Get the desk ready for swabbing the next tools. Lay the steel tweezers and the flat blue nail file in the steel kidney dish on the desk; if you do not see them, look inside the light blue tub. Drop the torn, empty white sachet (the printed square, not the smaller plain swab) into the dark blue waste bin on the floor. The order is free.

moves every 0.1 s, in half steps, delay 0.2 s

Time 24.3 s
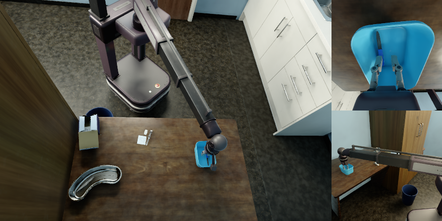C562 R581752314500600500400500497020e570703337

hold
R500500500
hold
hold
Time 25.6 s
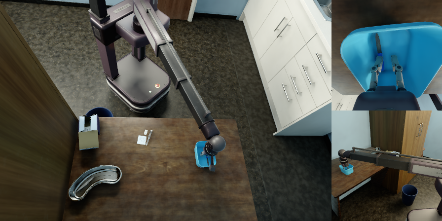C562 R581755314501600500400501497020e570707337

R484502501
R482504500
R483504498
R486504497
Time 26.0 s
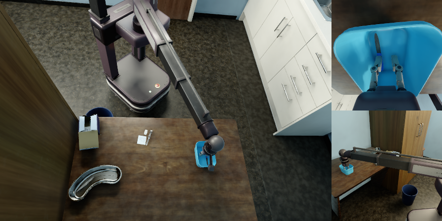C562 R579755314502600500400502497021e568707337

R488504498
R490504497
hold
hold
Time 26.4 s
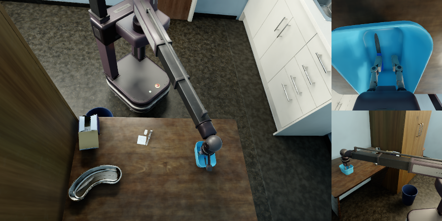C562 R577755314502600500400502497021e566707337

R495502497
R495500497
R495496497
R496494498
hold
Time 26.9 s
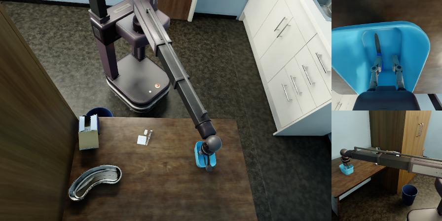C562 R577755314502600500400502497020e566707337

hold
hold
R509500500
R518500500
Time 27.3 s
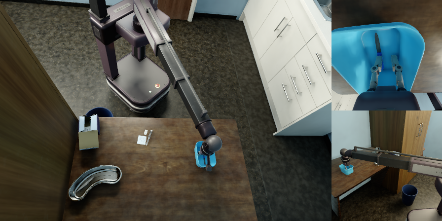C562 R576754314500600500400500497020e566706337

R522500500
R520500501
R512500502
R504500500
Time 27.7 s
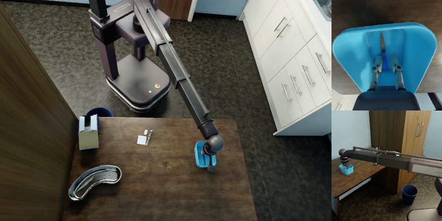C562 R579754314500600500400500497020e569706337

hold
hold
hold
R500504500
R500510500
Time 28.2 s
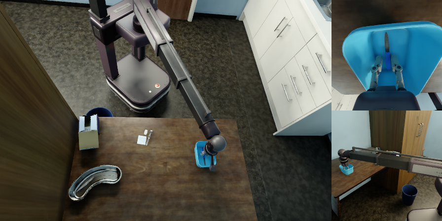C562 R581754314500600500400500497020e570706337

R500510500
hold
R500500500
hold
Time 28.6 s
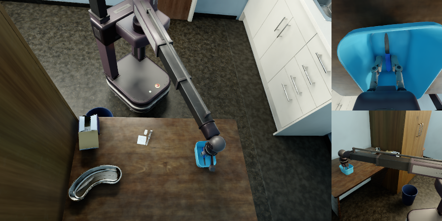C562 R581756314500600500400500497020e570707337

hold
R500500500500500500490
R500500500500500500490
R500500500500500500490
R500500500500500500488
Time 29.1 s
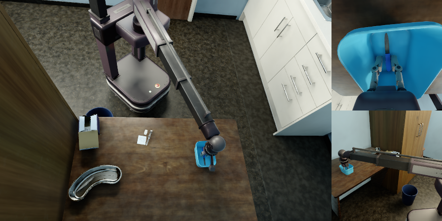C562 R581756314500600500400500497015e570707337

hold
hold
hold
hold
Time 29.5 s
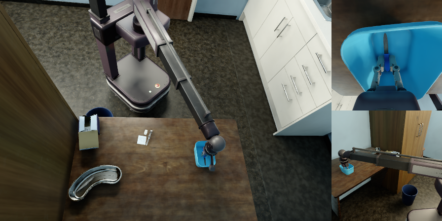C562 R581756314501600500400501497011e570707337

R501496498
R501484498e503484499
R500468500e502468501
R499452502e502460501
R500444500e502456501
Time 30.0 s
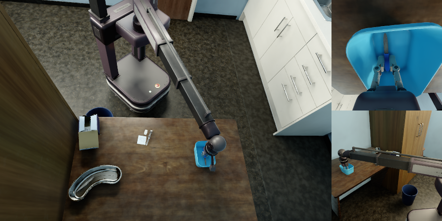C562 R581753314500600500400500497011e570704337

R500442500e501456498
R500444500e501456498
R500444500e500456500
R500446500e501456498
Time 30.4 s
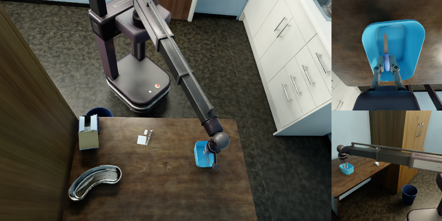C562 R581744314500600500400500497011e570696337

R500456500e500456500
R500474500e500474500
R500492500
hold
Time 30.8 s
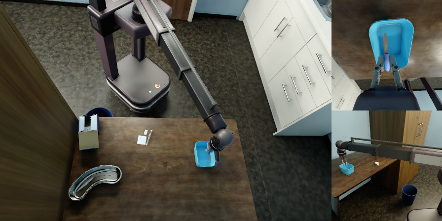C562 R581734314501600500400501497011e570685337

hold
hold
R496500500495500502500
R491500500488502501500
R474496498478506500500
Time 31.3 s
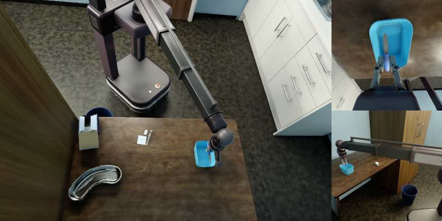C562 R581734314500600499400500497011e570685338

R453494491466510500500
R428486487459516501500
R411478485452520502500
R400466484446518503500
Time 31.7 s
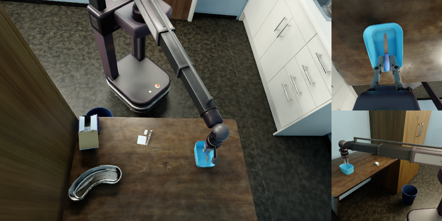C562 R575733313500599484400500501011e565685344

R397456482443516506500
R397448482443514509500
R395446481447512511500
R396448479456512511500
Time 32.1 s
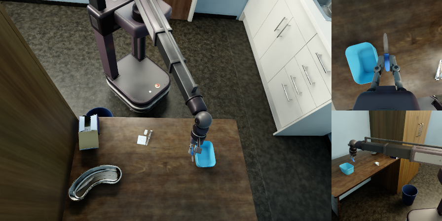C562 R554727309493585448401501515011e549685358

R397452477463512510500
R398462476473516504500
R395476476481520497500
R396494475491526486500
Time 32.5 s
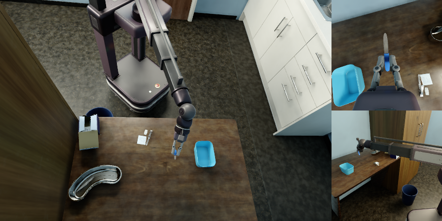C562 R532716305482563425403500524011e533685366

R396512475501532476500
R396530475511538465500
R396542475518542457500
R395550472526546455500
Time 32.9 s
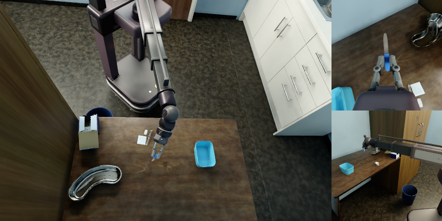C562 R509714300473560424410512541011e517685362

R395554472531550453500
R395554472538550454500
R395548472541548456500
R398538471541546461500
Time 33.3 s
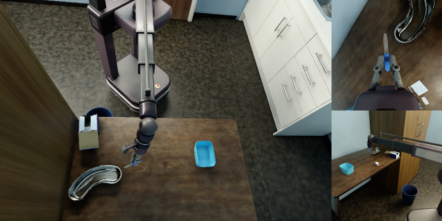C562 R485724294475580446437528572011e496685345

R403528474540542467500
R419518478536534474500
R441508483532524478500
R467502489524514485500
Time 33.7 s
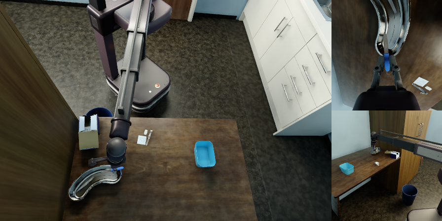C562 R460733287491598484477513596011e464685318

R484500496514508491500
R496500500
R500500500502500501500
hold
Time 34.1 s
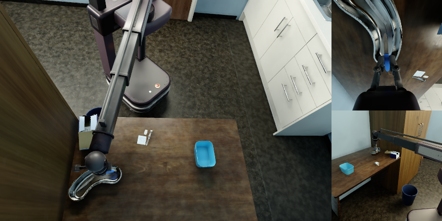C562 R454734285500600500487500599011e457685311

hold
hold
R500510500e499510502
R500524500e497524501
